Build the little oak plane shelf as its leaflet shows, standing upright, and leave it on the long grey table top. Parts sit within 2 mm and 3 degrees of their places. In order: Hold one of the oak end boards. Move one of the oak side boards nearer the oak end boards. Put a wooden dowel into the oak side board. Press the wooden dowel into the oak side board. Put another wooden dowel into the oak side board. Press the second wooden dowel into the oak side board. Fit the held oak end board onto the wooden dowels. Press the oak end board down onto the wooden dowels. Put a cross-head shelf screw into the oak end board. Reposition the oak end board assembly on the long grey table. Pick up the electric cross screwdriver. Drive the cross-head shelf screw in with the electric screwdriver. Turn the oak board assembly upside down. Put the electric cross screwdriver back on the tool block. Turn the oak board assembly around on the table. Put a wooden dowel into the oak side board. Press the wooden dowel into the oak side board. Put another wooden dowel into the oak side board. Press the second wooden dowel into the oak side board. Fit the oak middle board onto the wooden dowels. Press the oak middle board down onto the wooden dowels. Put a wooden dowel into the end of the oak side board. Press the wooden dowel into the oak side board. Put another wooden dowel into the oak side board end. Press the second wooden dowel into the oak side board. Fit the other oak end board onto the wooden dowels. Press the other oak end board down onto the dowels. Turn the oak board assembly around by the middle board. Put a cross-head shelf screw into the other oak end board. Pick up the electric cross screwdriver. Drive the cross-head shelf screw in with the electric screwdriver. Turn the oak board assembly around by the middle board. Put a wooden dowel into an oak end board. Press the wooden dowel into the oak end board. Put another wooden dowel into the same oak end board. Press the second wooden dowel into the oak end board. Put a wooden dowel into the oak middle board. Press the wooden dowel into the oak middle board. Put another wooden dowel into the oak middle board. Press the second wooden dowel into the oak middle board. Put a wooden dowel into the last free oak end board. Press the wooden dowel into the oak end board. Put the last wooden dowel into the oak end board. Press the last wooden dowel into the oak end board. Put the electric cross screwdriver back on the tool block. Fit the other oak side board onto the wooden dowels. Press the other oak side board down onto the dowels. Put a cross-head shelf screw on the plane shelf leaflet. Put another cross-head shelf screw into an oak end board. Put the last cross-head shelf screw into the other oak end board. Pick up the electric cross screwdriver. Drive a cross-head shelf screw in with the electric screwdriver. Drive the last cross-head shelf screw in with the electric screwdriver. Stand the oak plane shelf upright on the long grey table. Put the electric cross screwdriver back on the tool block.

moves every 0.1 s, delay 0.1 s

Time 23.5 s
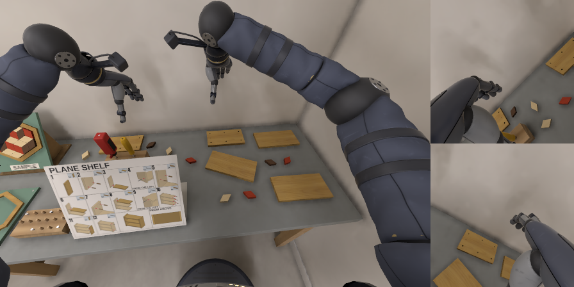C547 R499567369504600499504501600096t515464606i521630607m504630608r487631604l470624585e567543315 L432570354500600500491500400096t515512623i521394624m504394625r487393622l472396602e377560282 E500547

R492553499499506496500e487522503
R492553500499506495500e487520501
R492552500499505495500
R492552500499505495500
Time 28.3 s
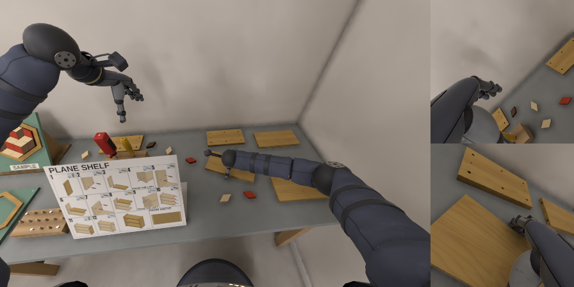C547 R519666362499600497532503595096t515475616i521624612m504624613r487620613l472607600e579592302 L433570354500600500491500400096t515512623i521394624m504394625r487393622l472396602e377559282 E500547

Rt500503502l500496503
Rl500496502
Rt500502501l500497502
Rl500499500
Rl500501500
Rt500503501i500494503m500498501l500514490
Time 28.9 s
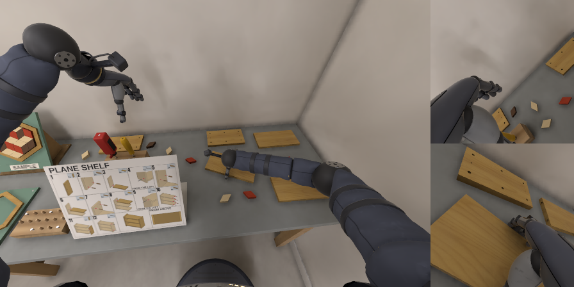C547 R519666362499600497532503595096t515479618i521624612m504624613r487621613l472601604e579592302 L433570354500600500491500400096t515512623i521394624m504394625r487393622l472396602e377559282 E500547

Rt500514504i500490505m500495502r500498501l500513491
Rt501524506i499486507m500492503r500497501
Rt501525505i499487505m500493502r500497502
R500500500i500487505m500495502r500497501
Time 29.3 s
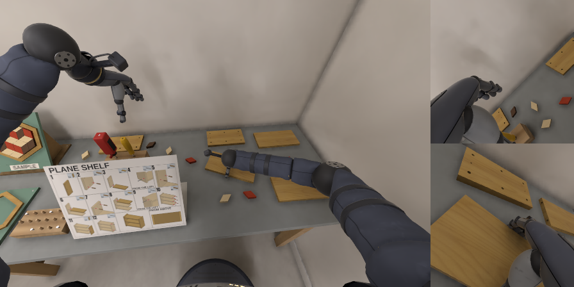C547 R519666362499600497532503595096t515487621i521619615m504620615r487619613l472614595e579592302 L433570354500600500491500400096t515512623i521394624m504394625r487393622l472396602e377559282 E500547

Ri500486505
Rr500496502
Rr500497501l500499501
hold
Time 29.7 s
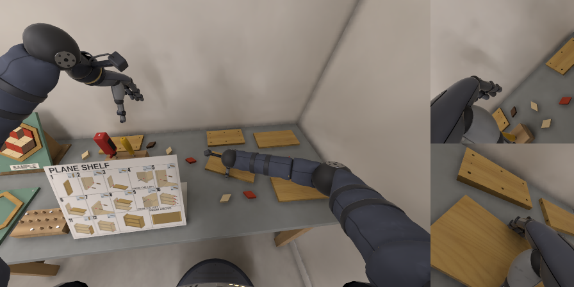C547 R519666363499600497532503595096t515488621i521618615m504619616r487619614l472614595e579592302 L433570354500600500491500400096t515512623i521394624m504394625r487393622l472396602e377559282 E500547

hold
R500498500
R500496500
R500494501
R500491501t499521504m500495502
R500483500e504490504
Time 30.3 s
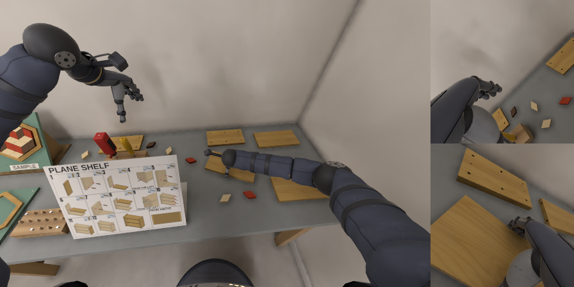C547 R519665362499600497532503595096t516488621i521618615m504619616r487618614l472613596e579592302 L433570354500600500491500400096t515512623i521394624m504394625r487393622l472396602e377559282 E500547

R500473500501501501500e507487505
R502463501504502504500e515486502
R505458502506504507500e521487498
R507458503509506510500e524490494
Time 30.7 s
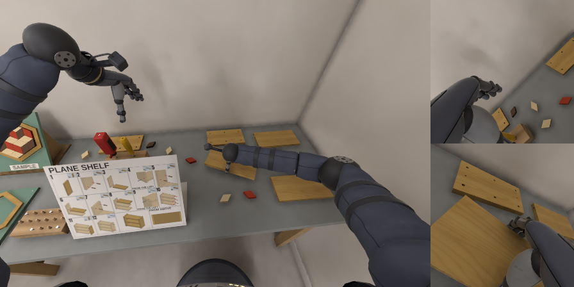C547 R519654363496600500533501594096t515488621i521618616m504619616r487618614l472613596e583587303 L433570354501600500491500400096t515512623i521394624m504394625r487393622l472396602e377559282 E500547

R508463503511507512500e524493492
R508465503511507512500e522495491
R508465504511507512500e521496490
R508465503511507513500e519496490
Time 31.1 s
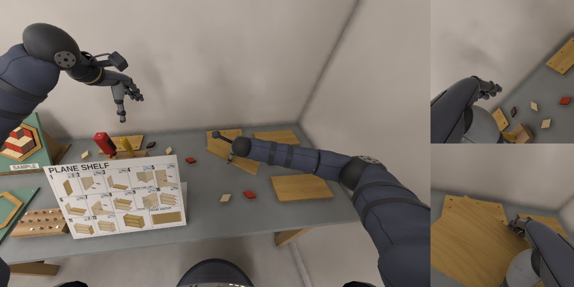C547 R521637365481597516543493590096t515488621i521618616m504619616r487618614l472613596e593584300 L433570354500600500490500400096t515512623i521394624m504394625r487393622l472396602e377559282 E500547

R507466503512506513500e518497490
R507466503512506512500e515498491
R508466503511507512500e513499491
R508466503511507512500e510499492
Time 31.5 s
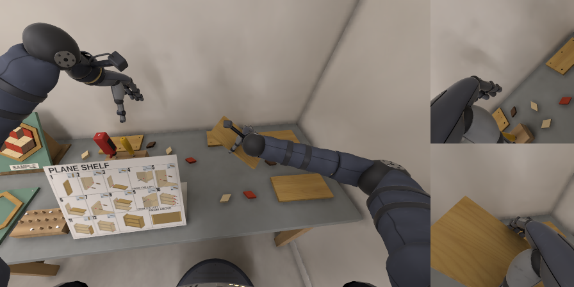C547 R524622367465587536553487583096t514488621i521618616m504619616r487618614l472613596e601583296 L432570354500600500491500400096t515512623i521394624m504394625r487393622l472396602e377559282 E500547

R507467504512507512500e509500492
R507466504512507512500e508500493
R507466503511507512500e507500495
R506467503511507513500e505501496
